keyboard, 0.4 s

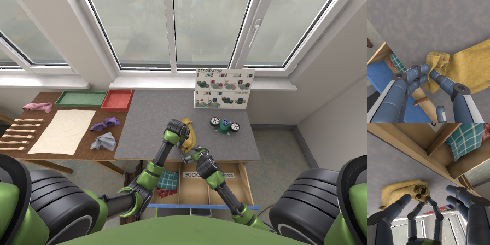R 29 778 275, -54 76 36, -67 -13 -73, 69, tips 0 -44 146, 12 43 147, -12 43 147. L -25 790 337, -17 97 -18, 66 24 71, 0, tips 0 9 146, 12 -6 147, -12 -7 148. Base. Head 0 57. Camera 1601, 0 84 54, 100 0 0

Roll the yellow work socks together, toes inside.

L> d14 f1 w16 k10 j9
